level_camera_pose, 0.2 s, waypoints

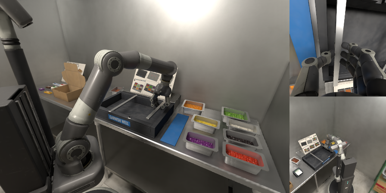R 109 439 829, -15 99 8, -86 -17 49, 15, tips 0 -20 175, 30 19 178, 0 18 178, -30 18 178. Base. Camera 572, 0 40 92, 100 -1 0
R527610457485599508414483549015t500500500i500500500m500500500r500500500 B500500500

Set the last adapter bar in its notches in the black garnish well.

R514610464485599507414484548000t500526487i500485494m500485494r500486494
